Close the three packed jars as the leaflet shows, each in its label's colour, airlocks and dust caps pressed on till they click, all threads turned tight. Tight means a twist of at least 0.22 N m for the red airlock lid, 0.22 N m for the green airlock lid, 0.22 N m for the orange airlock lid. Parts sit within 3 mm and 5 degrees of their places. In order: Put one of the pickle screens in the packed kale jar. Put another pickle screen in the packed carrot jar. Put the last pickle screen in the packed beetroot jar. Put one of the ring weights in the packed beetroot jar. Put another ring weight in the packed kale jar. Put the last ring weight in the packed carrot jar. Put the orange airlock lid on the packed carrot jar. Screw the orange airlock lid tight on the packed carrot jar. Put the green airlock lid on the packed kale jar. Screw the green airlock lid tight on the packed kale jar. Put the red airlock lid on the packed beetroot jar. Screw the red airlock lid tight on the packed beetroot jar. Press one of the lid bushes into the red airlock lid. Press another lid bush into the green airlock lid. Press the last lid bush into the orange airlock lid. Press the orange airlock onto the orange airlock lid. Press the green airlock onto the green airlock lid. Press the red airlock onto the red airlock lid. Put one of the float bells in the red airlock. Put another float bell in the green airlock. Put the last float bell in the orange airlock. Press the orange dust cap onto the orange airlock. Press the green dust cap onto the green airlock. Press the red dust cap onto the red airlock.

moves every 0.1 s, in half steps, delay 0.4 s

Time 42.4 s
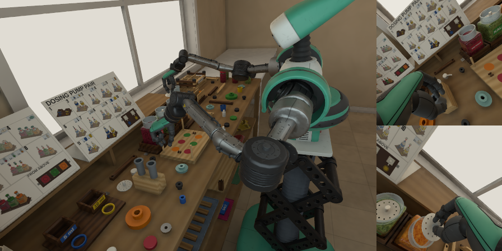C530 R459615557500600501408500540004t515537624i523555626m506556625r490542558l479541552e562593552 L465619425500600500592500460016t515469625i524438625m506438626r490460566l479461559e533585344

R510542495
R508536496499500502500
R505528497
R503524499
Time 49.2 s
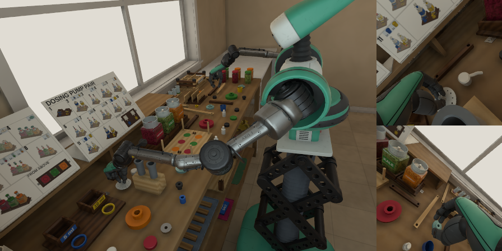C530 R528619572500600500408500539016t514531625i523562625m507563625r490540566l479539560e634587578 L413661423500600500582500442004t515461625i524442626m506442625r490460561l479460555e511610383

L514406553501492498500
L521424572501492498500
L527440586500492500500
L529458598500492500500
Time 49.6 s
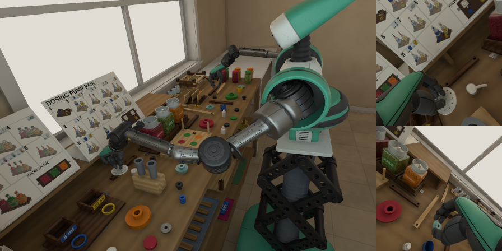C530 R528619572500600500408500539016t514531625i523562625m507563625r490540566l479539560e634587578 L413640425499600500584500445003t515461625i524442626m506442625r490459558l479460553e509603380

L530470602500492500500
L531482605500492500500e485490552
L531486607500492500500
L531486607500492500500
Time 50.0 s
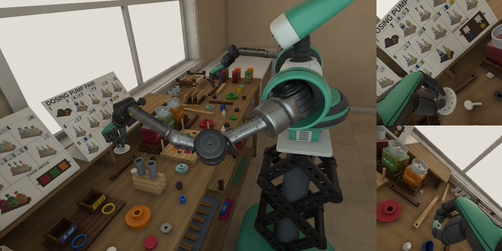C530 R528619572500600500408500539016t514531625i523562625m507563625r490540566l479539560e634587578 L417624439500600500587500450003t515461625i524442626m506442625r490458558l478459553e506599384

L533488607500492500500
L531486607500494500500
L529486604500494500500
L528486595
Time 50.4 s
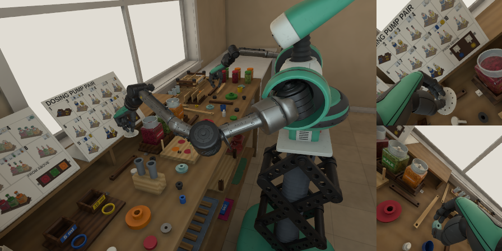C530 R528619572500600500408500539016t514531625i523562625m507563625r490540566l479539560e634587578 L423619461500600500589500455003t515461625i524442626m506442625r490458558l478459553e504598395

L527488586
L520490567
L515492551
L508496528
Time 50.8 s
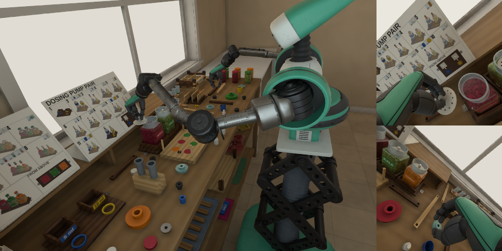C530 R528619572500600500408500539016t514531625i523562625m507563625r490540566l479539560e634587578 L429616483500600500592500460003t515461625i524442626m506442625r490458558l478459553e503595411

hold
hold
hold
L503518497508500496500
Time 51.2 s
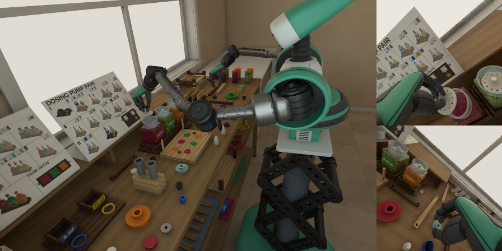C530 R528619572500600500408500539016t514531625i523562625m507563625r490540566l479539560e634587578 L434615498500600500592500460003t515461625i524442626m506442625r490458558l478459553e504592423

L506536496511500491500
L504544493509500492500
L504538495
L503532499e502514488
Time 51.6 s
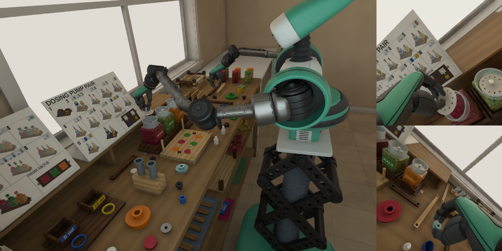C530 R528619572500600500408500539016t514531625i523562625m507563625r490540566l479539560e634587578 L434614500500600500592500460003t515461625i524442626m506442625r490458558l478459553e504592424

L502524501e501508492
L502520501e502508494
L500520500
L500520500
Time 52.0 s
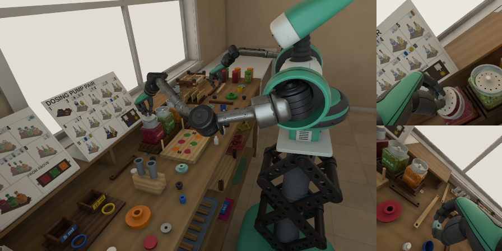C530 R528619572500600500408500539016t514531625i523562625m507563625r490540566l479539560e634587578 L435622499504600506592498460003t515461625i524442626m506442625r490458558l478459553e505597421

L500520500
L500520500
L501520498
hold
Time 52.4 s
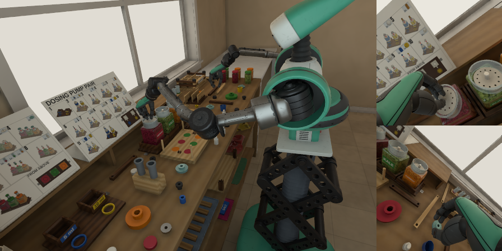C530 R528619572500600500408500539016t514531625i523562625m507563625r490540566l479539560e634587578 L435627499504600506592498460003t515461625i524442626m506442625r490458558l478459553e505599420

L500504500
L500500500
hold
Lt500494498i500503499m500503499
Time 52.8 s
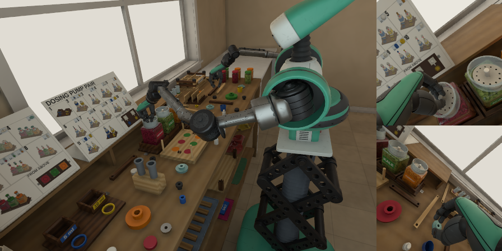C530 R528619572500600500408500539016t514531625i523562625m507563625r490540566l479539560e634587578 L435632499504600505592498460003t515461625i524442626m506442625r490458558l478459553e505601419

Lt500498500i500501500m500501500
L501498498t500501500i500499500m500499500
Lt500501500i500498500m500499500
Lt500502500i500498500m500498500
Lt500502500i500497500m500497500
Lt500507500i499495500m500494500r500500501l500500501
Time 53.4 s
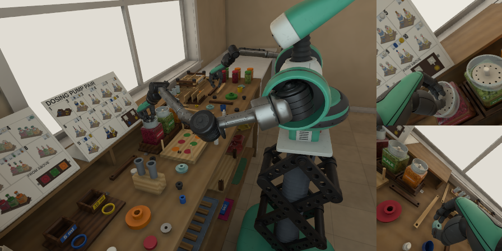C530 R528619572500600500408500539016t514531625i523562625m507563625r490540566l479539560e634587578 L435632499504600506592499460004t515461625i524442626m506442625r490458558l478459553e505601419

Li500497500m500493500r500501504l500501504
Lt500504499m500493500
Lt500500499i500502500m500495501r500500504l500500503
L496490499t501504500i500497500m500489501r499500503l500500502
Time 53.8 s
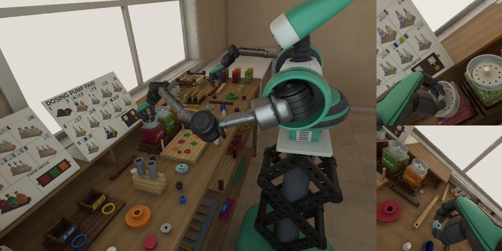C530 R528619572500600500408500539016t514531625i523562625m507563625r490540566l479539560e634587578 L435632499504600506592498460009t515464625i524440626m506441625r490458558l478459553e505601419

L496474499t500510500i500491500m500482501r500500502
L506460487t500515500i500485500m500475500r500500502l500500502
L523456468t500515499i500485499m500480499r500500502
L539464443t500510500m500496500l501500501
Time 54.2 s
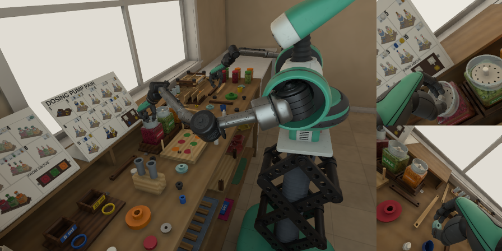C530 R529619572500600500408500539016t514531625i523562625m507563625r490540566l479539560e634587578 L436631499504600506592499460016t515469624i524438626m506437624r490459562l478460557e505601419

L554482425497500501500m500505501r500501501
L561498415i500499500m500507501r500501501l501501501e509526402
L562508411496500499500m500504500
L562512413496500499500
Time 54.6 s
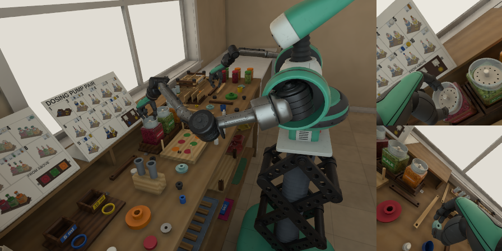C530 R528619572500600500408500539016t514531625i523562625m507563625r490540566l479539560e634587578 L437625496504600506592499460048t515482624i524424626m506414625r490459565l478460559e504600416

L562514413
L561514415496500499500
L561518415496500499500
L560530418496500499500
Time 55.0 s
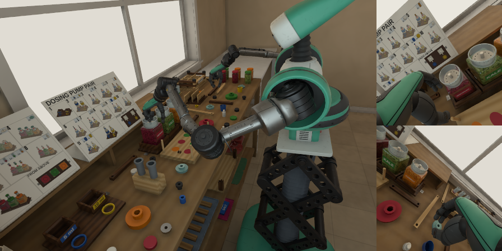C530 R528619572500600500408500539016t514531625i523562625m507563625r490540566l479539560e634587578 L449623479502600505592500461053t515487625i524419625m506419625r490460566l479461560e506606397

L555544421496500499500
L547560431
L541576444498500499500
L530584459
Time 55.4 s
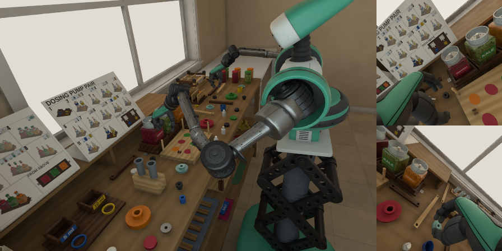C530 R528619572500600500408500539016t514531625i523562625m507563625r490540566l479539560e634587578 L461626462501600503592501461053t515487625i524420625m506419625r490460566l479461560e513608377

L519580475e529492467
L510570489e516500484
L503558497
L501538498
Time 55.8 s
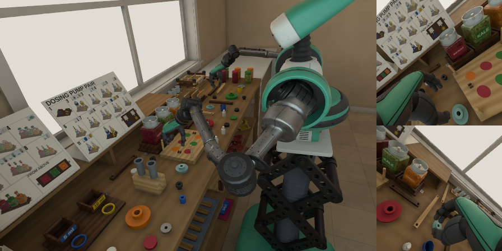C530 R528619572500600500408500539016t514531625i523562625m507563625r490540566l479539560e634587578 L471637447500600501592500461053t515487625i524420625m506419625r490460566l479461560e524607359

L500514500
hold
hold
L500500500i500501500
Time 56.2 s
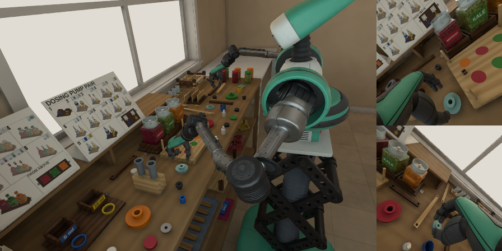C530 R528619572500600500408500539016t514531625i523562625m507563625r490540566l479539560e634587578 L474653444500600500592500461053t515487625i524420625m506419625r490460566l479461560e529607354

L497512501t500495500i500505500m500505500
L497524501498502499500
L499534502i500505500m500505500
L499534502t500495500i500505500m500505500
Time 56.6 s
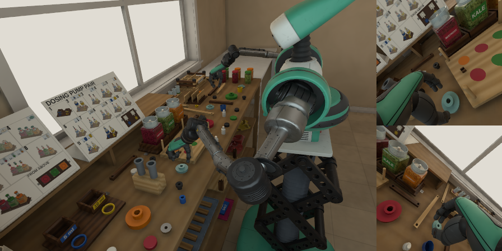C530 R528619572500600500408500539016t514531625i523562625m507563625r490540566l479539560e634587578 L474654444500600501592500461053t515487625i524420625m506419625r490460566l479461560e529607354

L500530500i500505500m500505500
L500522500t500496500i500505500m500505500
L500512500t500495500i500504500m500505500
Lt500495500i500504500m500504500
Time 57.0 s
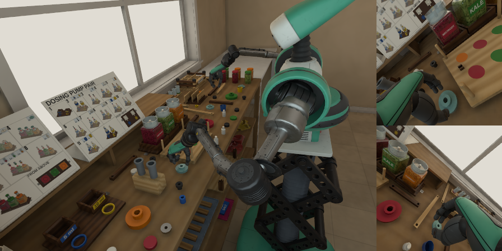C530 R528619572500600500408500539016t514531625i523562625m507563625r490540566l479539560e634587578 L474660444501600500592499460043t515483625i524425625m506424625r490460566l479461560e529609355

Lt500495500i500504500m500505500
Lt500495500i500504500m500505500
Lt500495500i500505500m500505500
Lt500498499i500501500m500501500
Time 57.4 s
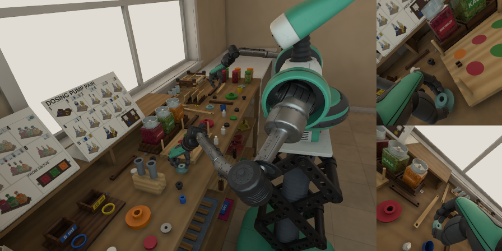C530 R528619572500600500408500539016t514531625i523562625m507563625r490540566l479539560e634587578 L474664444500600500592499460032t515477625i524431625m506431625r490460566l479461560e530611356

Lt501493498i499502499m500502499r500500499l500500499
Lt501489497i499504499m500503498r500500497l500500497
L500496500t501487497i499505499m500505498l501500497
L500480500i499506498r500500497
L500460500m500506498r500500497l501499497
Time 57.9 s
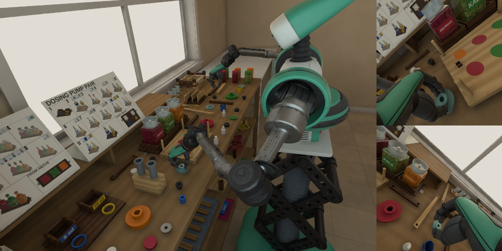C530 R528619572500600500408500539016t514531625i523562625m507563625r490540566l479539560e634587578 L474664444500600500592500460025t515474625i524434626m506435626r490460566l479461560e530611356

L500432500i499507498
L500410500r500500497
L494396506499500502500i499506499m500505498r500500497l500500498
L489394515
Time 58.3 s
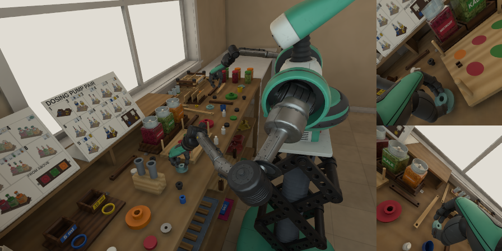C530 R528619572500600500408500539016t514531625i523562625m507563625r490540566l479539560e634587578 L474662444500600500592499460023t515472624i524434626m506435625r490460563l479461557e530610356

L479396531r500499497l500500498
L469406545e447502565
L457420562
L449436574r499499499l500499499
